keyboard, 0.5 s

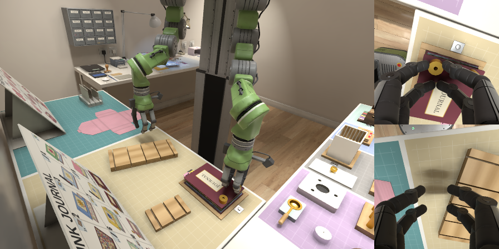R -160 444 750, 0 100 0, 62 0 -78, 34, tips 18 -25 147, 18 25 147, -18 25 146, -18 -25 147. L 167 470 466, 0 100 0, -52 0 -85, 18, tips 19 15 146, 18 -19 146, -18 -9 144, -18 7 144. Base. Camera 518, 2 49 87, 100 -5 0

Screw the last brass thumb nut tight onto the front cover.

L> e2 z2 thumb 0 6 1 index -1 -8 2 middle 0 1 0 ring 0 -1 0
